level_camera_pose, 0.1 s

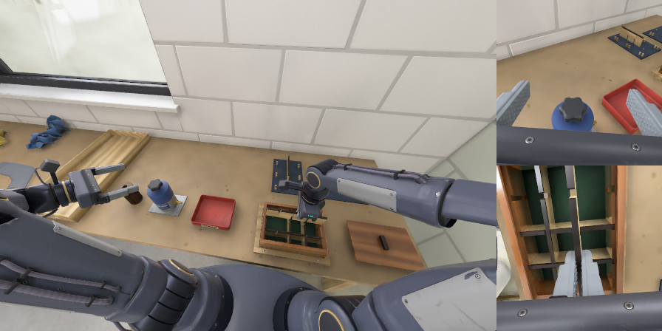R 181 546 269, -5 100 1, 16 0 99, 5. L -392 419 334, 65 36 67, 70 3 -71, 110. Base. Camera 672, 0 74 68, 100 0 0
R545637317495600501516500599005 L402605333565536567570503429110 B500500500

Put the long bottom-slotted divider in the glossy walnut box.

R546639317492600502517500599000 L402605333565536567570504429110
